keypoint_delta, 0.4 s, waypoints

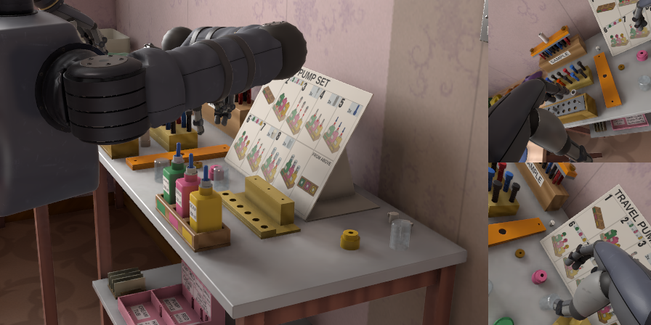R -67 449 1499, 4 100 3, 57 -5 82, 58, tips 15 11 124, 24 84 125, 7 85 125, -10 40 66, -22 39 60. L -361 333 1592, 0 100 0, -73 0 -68, 96, tips 15 12 123, 21 -106 124, 4 -106 125, -13 -107 122, -28 -104 102. Base. Camera 1413, 0 34 94, 100 -1 0

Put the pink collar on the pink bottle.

R515579540500496499479503487t500506500i500494500m500494500r500500499l500500500 L500500500 B500500500
